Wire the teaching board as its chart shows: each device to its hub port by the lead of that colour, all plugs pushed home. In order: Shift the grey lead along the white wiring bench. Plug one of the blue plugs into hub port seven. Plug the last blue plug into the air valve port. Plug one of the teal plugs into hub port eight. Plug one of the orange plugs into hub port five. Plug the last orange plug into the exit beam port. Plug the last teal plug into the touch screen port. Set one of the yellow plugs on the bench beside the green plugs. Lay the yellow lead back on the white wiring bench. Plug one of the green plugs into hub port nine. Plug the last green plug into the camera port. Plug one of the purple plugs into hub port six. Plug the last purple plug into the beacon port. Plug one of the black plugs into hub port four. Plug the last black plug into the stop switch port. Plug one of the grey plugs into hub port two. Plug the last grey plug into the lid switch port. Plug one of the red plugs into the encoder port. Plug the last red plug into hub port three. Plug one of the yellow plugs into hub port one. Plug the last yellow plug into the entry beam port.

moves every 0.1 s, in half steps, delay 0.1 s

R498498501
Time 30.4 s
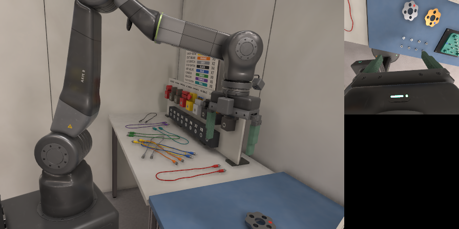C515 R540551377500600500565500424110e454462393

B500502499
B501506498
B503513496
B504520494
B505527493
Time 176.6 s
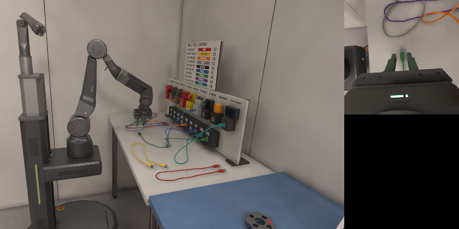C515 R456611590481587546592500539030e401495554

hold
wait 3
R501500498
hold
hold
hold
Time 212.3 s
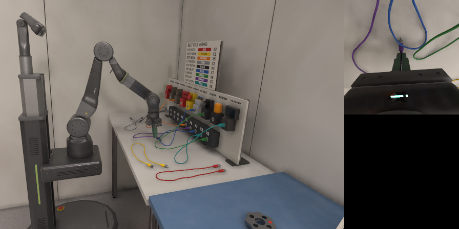C515 R481617560507600504551500414003e407497554

R436492504493516512500
R441494506497516507500
R455498505498514504500
R468500504499512502500
R484500502
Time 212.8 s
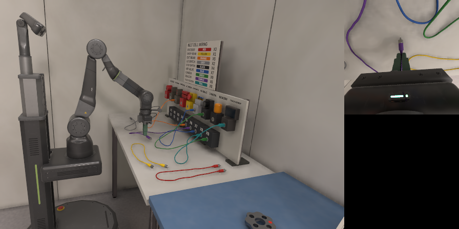C515 R467616561501600499539499408003e399495553

hold
R498500499
hold
hold
R497510503508500481500
R495524507516500461500
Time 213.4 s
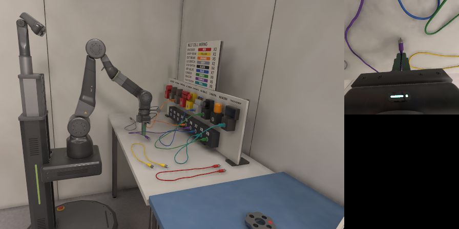C515 R466616561500600500538499408003e398495553

R493530508520500450500
R493532508521502448500
R493526506519502458500
R494518504513500469500
R497510503507500483500
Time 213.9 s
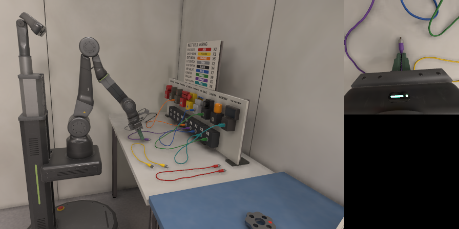C515 R465624563542589516537500407003e392493551

hold
hold
R500500500500498500527
hold
R500500500500500500500
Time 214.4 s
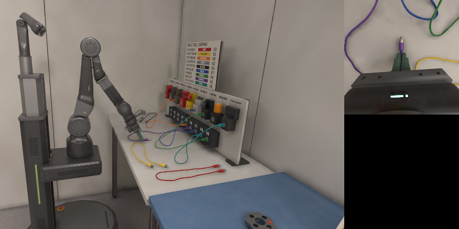C515 R465625563546587519538500407005e392493551

hold
hold
hold
R502478501
R507456503
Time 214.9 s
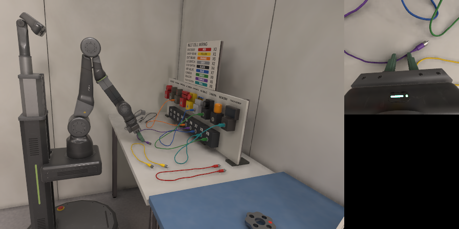C515 R465625563546587518538500407030e390493551

R519446508
R531448513
R533462514
R528476511
R515488506
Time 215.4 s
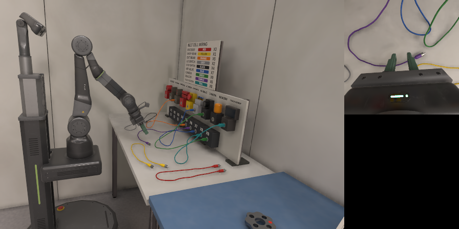C515 R470613565546587519538500407030e383492548

R504496502501500498500
hold
R500500500
hold
hold
R500500500
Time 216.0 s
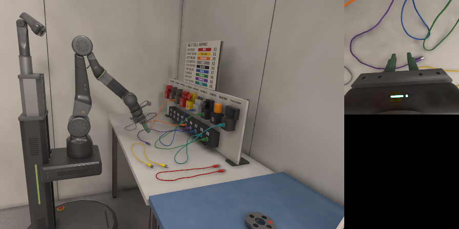C515 R473611566547586519538500407030e383492548

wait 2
R502478494500514500500
R503456488500530500500
R501444481500544500500
R502440473500556500500
R505444466500564500500
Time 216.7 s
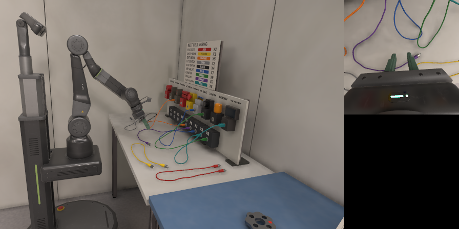C515 R473602563550587506513500401030e374492544

R506460459500566500500
R507496457500566500500
R507530462500566500500
R505554472500564500500
R502562484500558500500
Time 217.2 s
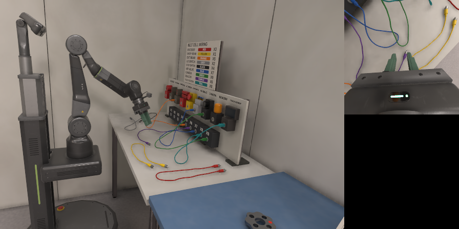C515 R474598553545587479458500409030e378492546

R499558491500544500500
R498546495501530498500
R499526497501516498500
hold
hold
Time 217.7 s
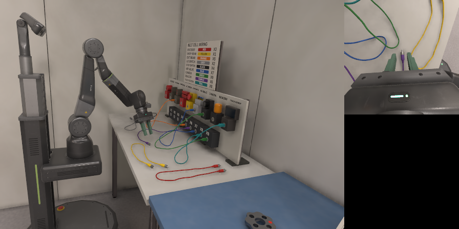C515 R475611550535587464428500431030e395494554

hold
hold
R498520499
R496542498499502502500
R498552499
